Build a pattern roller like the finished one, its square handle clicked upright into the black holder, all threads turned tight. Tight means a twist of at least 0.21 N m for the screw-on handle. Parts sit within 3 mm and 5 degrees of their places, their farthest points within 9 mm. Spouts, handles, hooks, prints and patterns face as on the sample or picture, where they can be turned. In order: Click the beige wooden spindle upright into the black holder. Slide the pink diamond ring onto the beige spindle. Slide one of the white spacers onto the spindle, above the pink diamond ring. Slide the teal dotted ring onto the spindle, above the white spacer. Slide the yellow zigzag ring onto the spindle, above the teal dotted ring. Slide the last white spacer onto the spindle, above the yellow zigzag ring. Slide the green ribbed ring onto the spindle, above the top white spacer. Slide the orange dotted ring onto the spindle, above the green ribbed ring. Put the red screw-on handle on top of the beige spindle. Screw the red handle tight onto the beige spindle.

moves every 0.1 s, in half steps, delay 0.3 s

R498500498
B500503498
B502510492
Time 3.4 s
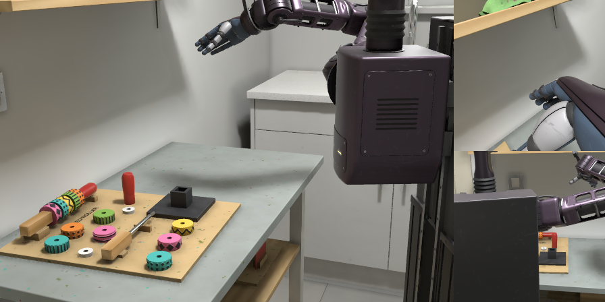C517 R485540597421556475472503596080t513490603i518589604m503590605r489590602l476588586e590530600

B504520484
B506530476
B507539470
B509547464
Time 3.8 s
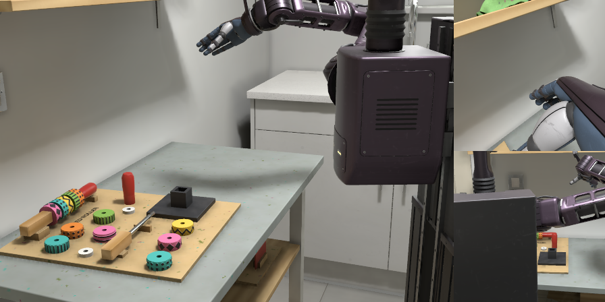C517 R486541596421556476473504596080t513490603i518589604m503590605r489590602l476588586e591530598

B511554457
B513559453
B514563450
B514565449
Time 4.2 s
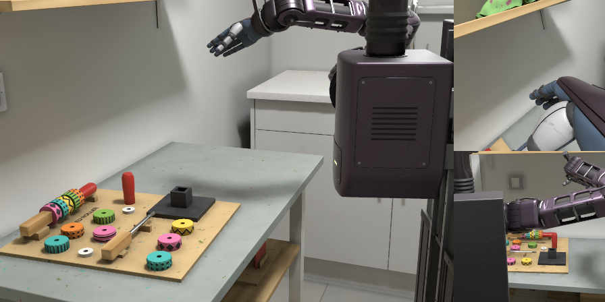C517 R493541586419556484483504598080t513490603i518589604m503590605r489590602l476588586e597530581

B514567447
B514566447
B514564449
R496500500 B513560452
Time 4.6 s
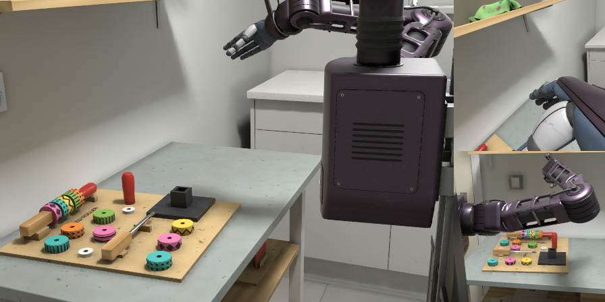C517 R501541570417556496498503600080t513490603i518589604m503590605r489590602l476588586e603530550

B512556456
B510549461
B508542467
B506533474
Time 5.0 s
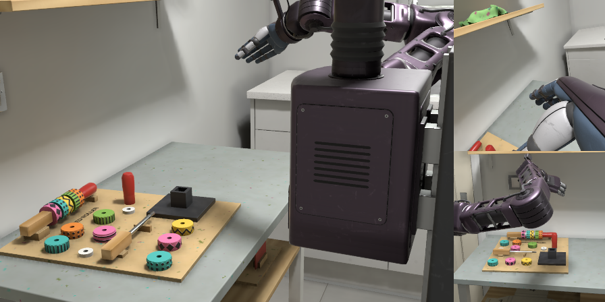C517 R506540556417556508511503599080t513490603i518589604m503590605r489590602l476588586e605531518

B504524481
B503514488
hold
hold
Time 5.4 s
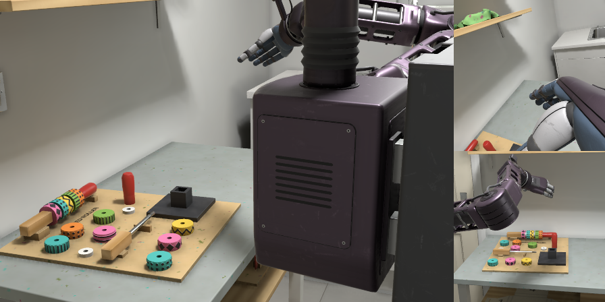C517 R509540543419556517522503597080t513490603i518589604m503590605r489590602l476588586e603531497

hold
hold
hold
hold
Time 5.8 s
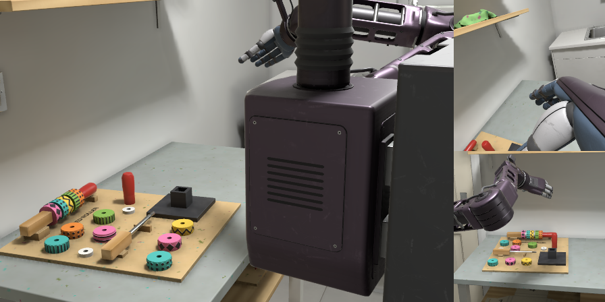C517 R510541543419556518524504597080t513490603i518589604m503590605r489590602l476588586e602531493

hold
hold
hold
hold
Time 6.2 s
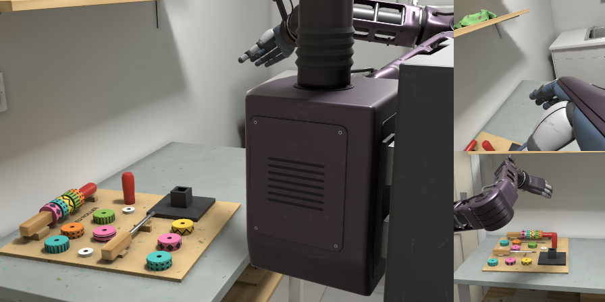C517 R509540542419556518524503597080t513490603i518589604m503590605r489590602l476588586e602530493

hold
Rr500497501
Ri501500500m501500500r500480500l501490505
Ri502500500r501451484l504464503
Rm502500500r502450462l506447484
Rr502469458l504459461
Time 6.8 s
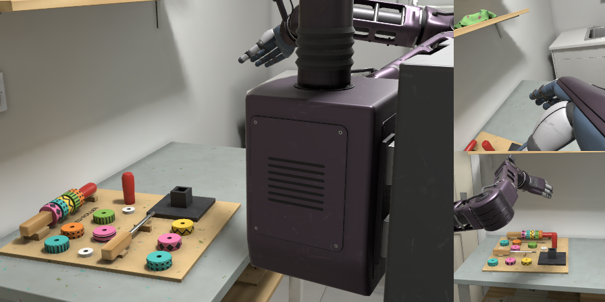C517 R509540542419556518524503597080t513490603i518589604m503590605r489590602l476588586e602530493

Rl502483463
Rl500499481
Rr500500495l500501494
Rr500501496
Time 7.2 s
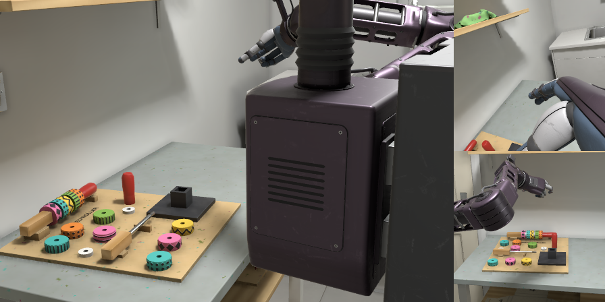C517 R509540542419556518524503597080t513490603i520589604m505590605r491534568l482533571e602530493

R494502497498500502500
R489506493492498503500
R481510488485494509500
R473514484479492512500
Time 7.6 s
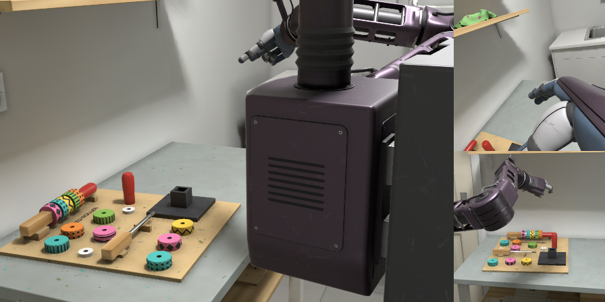C517 R509540542419556518524503597080t513489603i520589604m505590605r491533557l482533551e602530493

R466518479470490518500
R460518474462490523500
R453518468454488526500
R447516461447486530500
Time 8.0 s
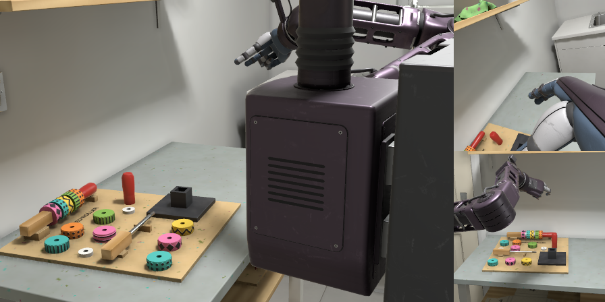C517 R507542541416554512521511597080t513489603i520589604m505590605r492534555l482533550e601532494

R441512457441486533500
R440504455433488536500e478516526
R438496454424490538500e476516528
R438486456418490539500e471522532
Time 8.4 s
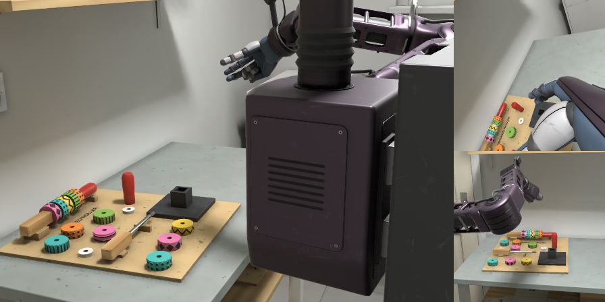C517 R497545534408537489507545589080t513489603i520589604m505590605r492534555l482533550e599535499

R437478462412492541500e467524533
R438470471406496540500
R439466481398498537500
R440464495393500535500
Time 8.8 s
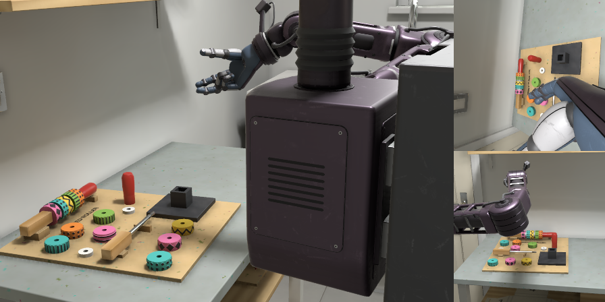C517 R485544524404500472484582555080t513489603i520589604m505590605r492534555l482533550e594539505

R441470511389504531500
R440478523383508526500
R439490533380510520500
R436506543376510513500
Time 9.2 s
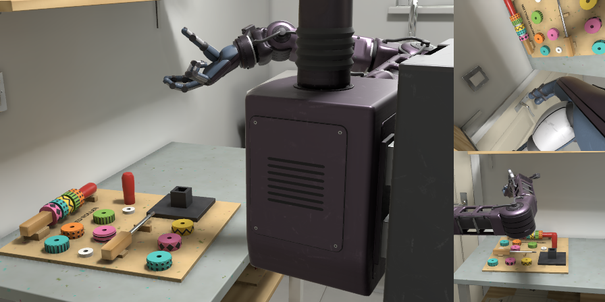C517 R473536521410459486459591492080t513489603i520589604m505590605r492534555l482533550e586544512

R434526546377512507500
R432546544378514499500
R433566534376514491500
R434582520379512484500
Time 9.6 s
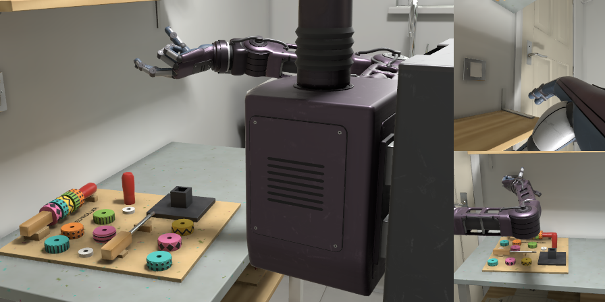C517 R462534530418452532445550433080t513489603i520589604m505590605r492534555l482533550e575550518

R435596504383512478500e439508515
R439608489386512472500e435518512
R450618478388510466500e439520509
R466616475395512463500e449512506
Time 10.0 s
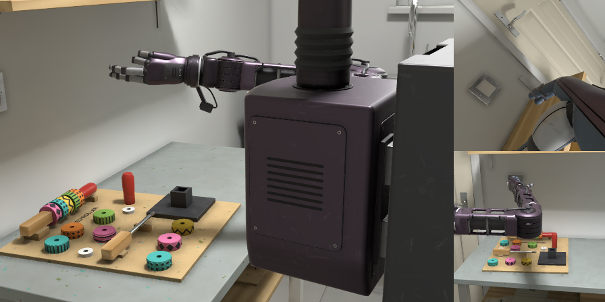C517 R448548539422499562438487422080t513489603i520589604m505590605r492534555l482533550e563554522

R482612474401514461500e462506503
R492606473407518462500e464500503
R499596470413520462500e470500501
R501580468421520465500e468498501
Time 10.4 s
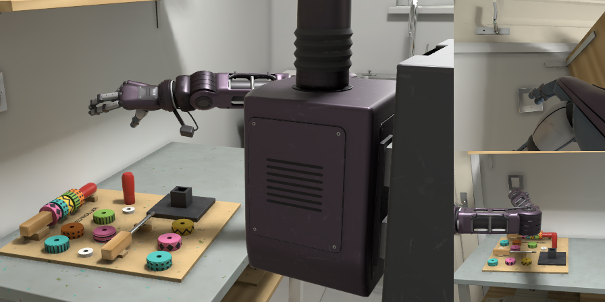C517 R439569536431553550428454449080t513489603i520589604m505590605r492534555l482533550e551557524

R503566464427518468500e474498500
R505554466434518470500e476496500
R507544466440518473500e478496500
R505534470448516475500e478492500
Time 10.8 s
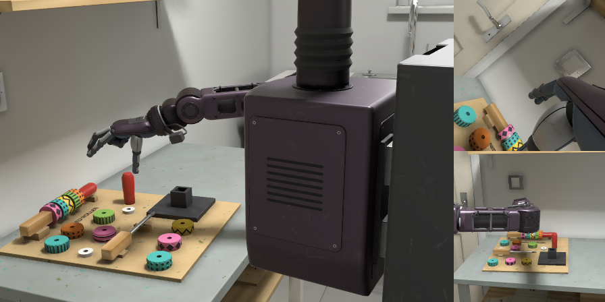C517 R438592530454588510411455490080t513489603i520589604m505590605r492534555l482533550e544557525

R504526474454514478500e478492500
R504518476462512481500
R504512480467512483500
R503508484475510488500e492498499
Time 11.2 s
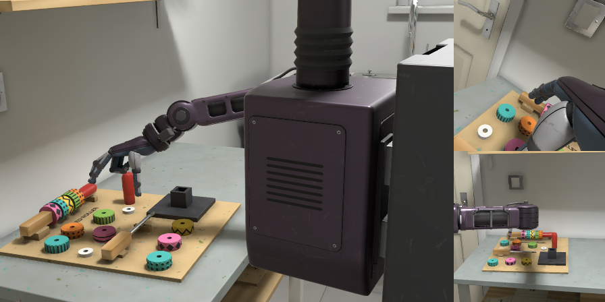C517 R440603522473591469404478520080t513489603i520589604m505590605r492534555l482533550e539556525

R501506488481506490500e490496499
R501502492488504495500
R501502494494502497500
hold
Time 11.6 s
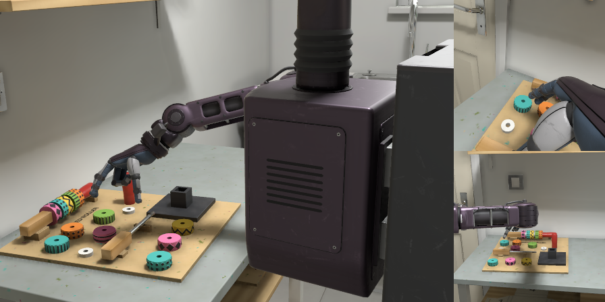C517 R440606518480584450405496531080t513489603i520589604m505590605r492534555l482533550e536556525

hold
hold
hold
hold
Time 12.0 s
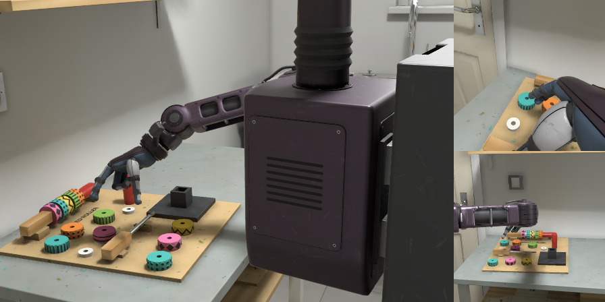C517 R440607517481582446406500533080t513489603i520589604m505590605r492534555l482533550e535556525

R500496496
R501496494
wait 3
R504512500t500511501i500485501m500488500
R506528503t500512501
R509546507500498500500t500514501i500488500m500488500
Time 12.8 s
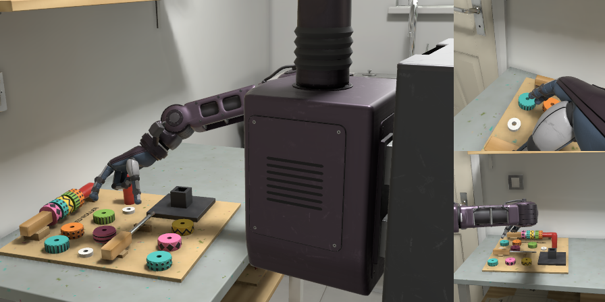C517 R440607516481582446406500533080t513489603i520589604m505590605r492534555l482533550e535556525

R509554509t500512500i500490500m500488500
R509548507t500510500i500495500m500489500
R506532503t500505500i500496500m500495500
R504514500502498500500t500500499
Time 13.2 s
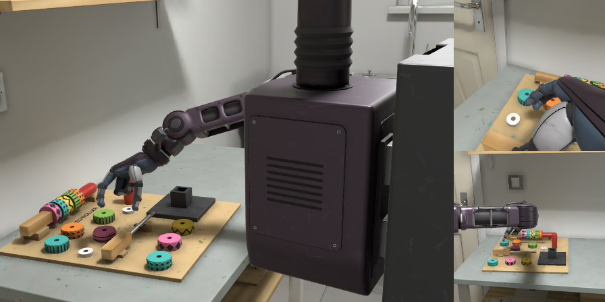C517 R441612517481582445405500532062t513502605i520574605m505578605r492534555l482533550e535558524

R502504498t500511499i500494500m500495499r500500499l501500499
Rt500502500i500499500m500498500r501500500l501500500
Rt501512499i500493499m500493499r500500499l500500499
Rt500497500i500502500m500501500r500500501l500500501
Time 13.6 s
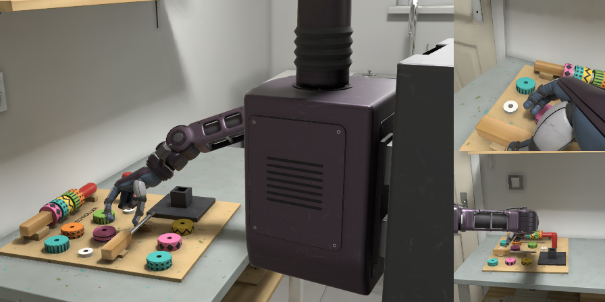C517 R443619519482582445405500531046t513510605i520568605m505569605r492534555l482533550e535563524

R498506496i500502500l500500501
R497518490l500500501
R495530488
R495540486l500500499
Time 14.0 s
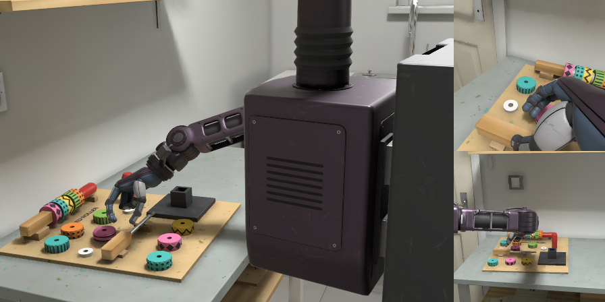C517 R443619519482582446405500531032t513518604i520563605m505563605r492534555l482533550e535563524

R497540490500502500500t500512500i500488500m500488500
R501532494
R500520496t500511500i500487500m500488500
Rt500508500i500494500m500495500
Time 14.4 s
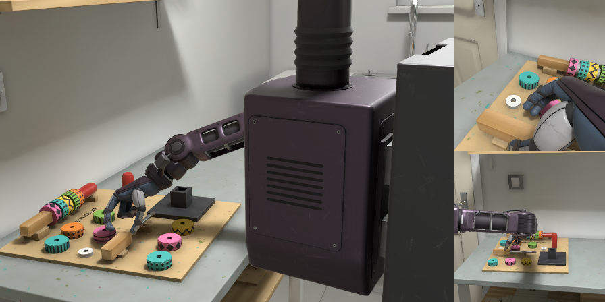C517 R442625517482582446405500531041t513513604i520566605m505566605r492534556l482533551e533566523

R500502498t500503499i500498499m500499499r500500499
Rt501512496i499495497m499496497r500500498l500501498
Rt502519493i498491496m499492496r500500497l501500498
Rt502519493l501500498
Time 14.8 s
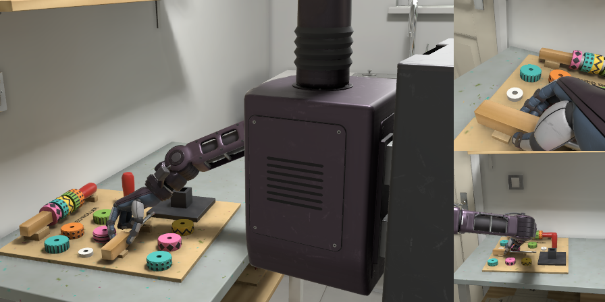C517 R442629516482582446405500532021t513522605i520555606m506555606r492534556l482533550e532569522

R500490498502500498500t502520494i499489498m500490497r500500498l501500498e498484504
R500472498504500498500i499489497r500500498
R502448500508500497500t501519494r500500498l500500498
R506430504514500495500r500500498l500500498
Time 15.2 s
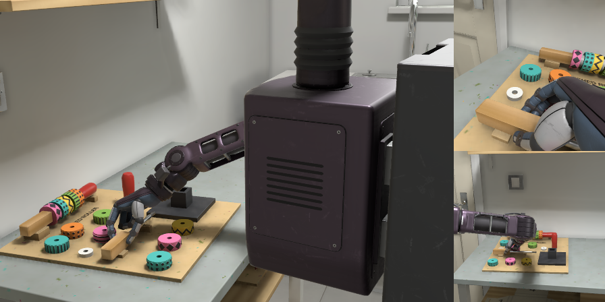C517 R442630516482582446405500532019t513524604i519555605m505555605r492534553l482533548e532569522

R509430513523500494500
R516442525531500491500t502520493r500500498l500501498
R521456536535500489500
R522462542537500487500
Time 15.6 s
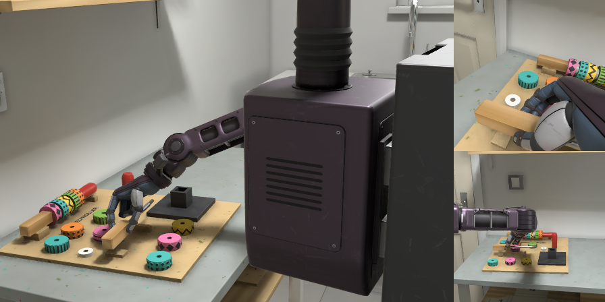C517 R442622517484585450405500532019t512523604i520554605m506555605r492534551l482533545e533561524

R524466542537500487500t503520493r500501498l500501499e508458501
R525468540537500487500e512458499
R525468540539500487500e510466499
R524468542539500487500e512478499
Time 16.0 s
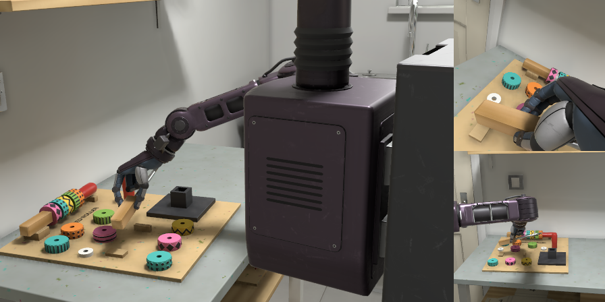C517 R446612525490595471405500532019t512523604i520554605m506555605r492534549l482534544e536550525

R524468542539500487500r499501499
R524472544539500485500
R524478542539500485500
R524482544539500487500
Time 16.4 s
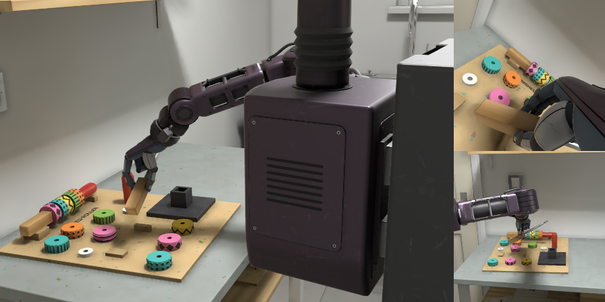C517 R451606535499600497405500532019t513523604i520554605m506555605r492534547l482535543e538543525

R526486544537500487500
R526488544537500487500
R528490545539500487500
R526490544539500487500
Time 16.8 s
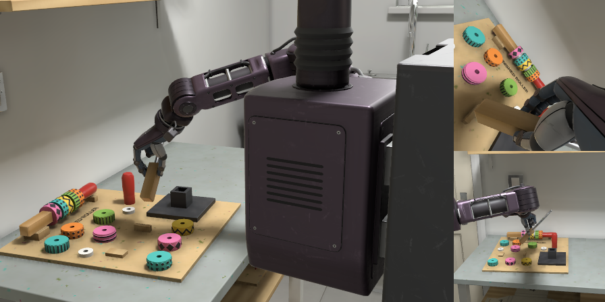C517 R457602545508597524405500532019t513523604i520555605m506555605r491535547l482535543e540541525

R526492546539500487500
R526492546539500487500
R526496542537500487500
R521500534533500489500
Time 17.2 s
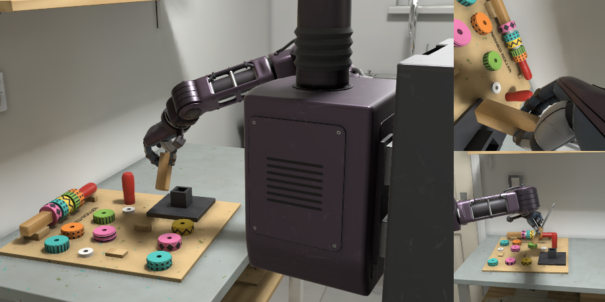C517 R463600555516586549405500532019t513523604i520555605m506555605r491535547l482535543e542541525

R514508523529500488500
R507518511525500492500e492522501
R502520502519500494500e494524501
R500518498512500497500e494524501
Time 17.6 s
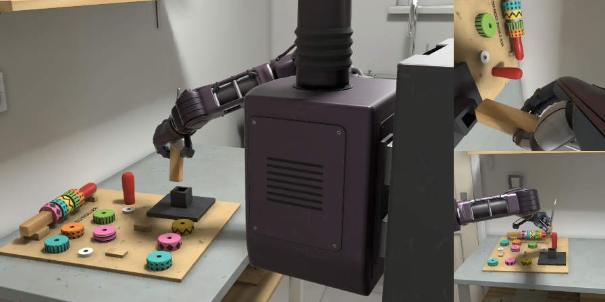C517 R468599565523569568405500532019t513523604i520555605m506555605r491535547l482535543e543543525

R500508496506500499500e496516502
Re500508500
hold
hold
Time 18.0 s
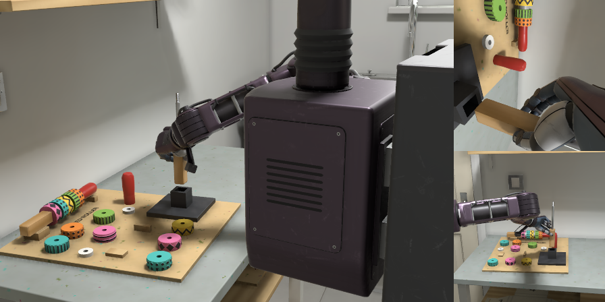C517 R469602567526558577405500532019t513523604i520555605m506555605r491535547l482535543e541547525

R500498498
hold
R500500498502500500500
R500504498
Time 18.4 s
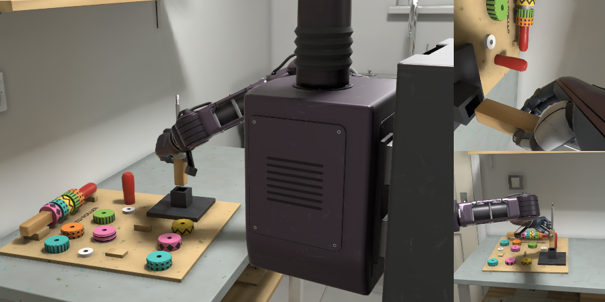C517 R469603567526558577405500532019t513523604i520555605m506555605r491535547l482535543e541548525

R500510498502498500500
R500514498
R500516498500498500500
R498516498500498500500
R500514496
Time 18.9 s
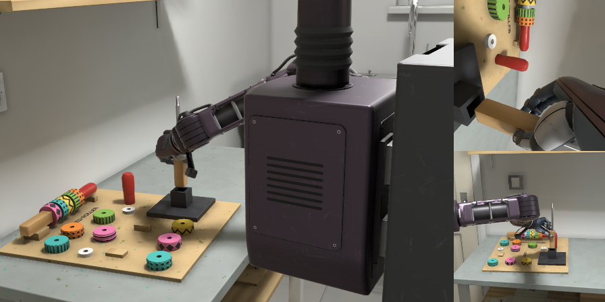C517 R469603567526557578405500532019t513523604i520555605m506555605r491535547l482535543e541549525

R500510496
hold
R500500498
hold
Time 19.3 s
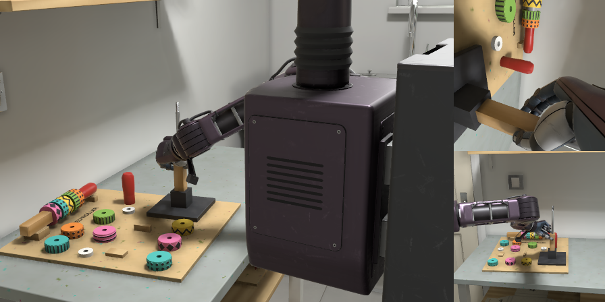C517 R469607568525557578405500530019t513523604i520555605m506555605r491535547l482535543e540550525

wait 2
R500504498t503532485i498483494m499484492r500501501
R500512498t507545470i496474488m498476486l500500501
R500522498t507547466i495473486m498474484r500501500
R500528496t508548464i495471485m497472483
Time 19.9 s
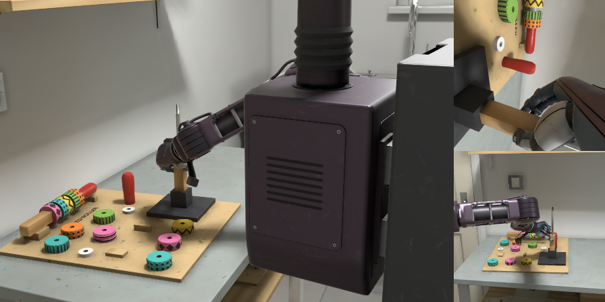C517 R469608568525557578405500530019t513523604i520555605m506555605r491535547l482535543e540551525

R500530498t508547465l500500499
R502528498
R500524498t508546467i496472486m498473484
R500520498t507544471i496473488m498475486
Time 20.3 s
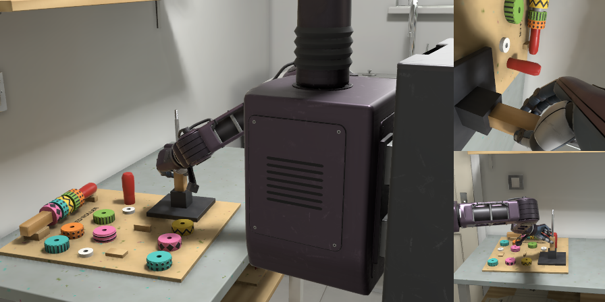C517 R469613568525557578405500530017t513525604i521554605m506555605r491536548l482535544e538553525

R502522498t507543473i497475489m498476487
R502528500t508541475m499477487
R502532502t507540477i497477490m499478489e488506499
R502532502t508539478m499479489
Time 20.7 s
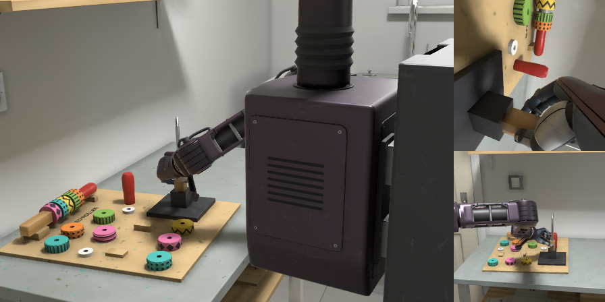C517 R468616567524556579405499530017t511525604i520554605m505554605r491536547l481535543e537555525

hold
Rt511539479m501479490
Rt512541478m502479490
Rt513542476i497476489m502478489
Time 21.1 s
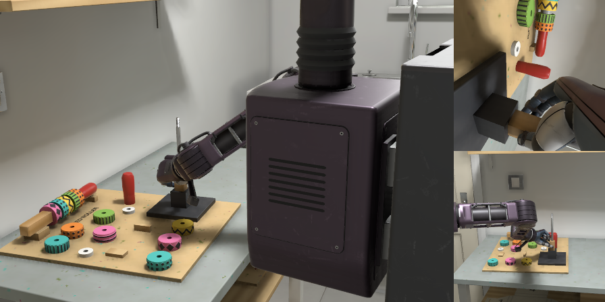C517 R468618567524556579405498530017t506524603i519554605m503554605r491536547l481535543e536556525

hold
R504516504
R504508502t512541477i495477490m499479489
R504500502
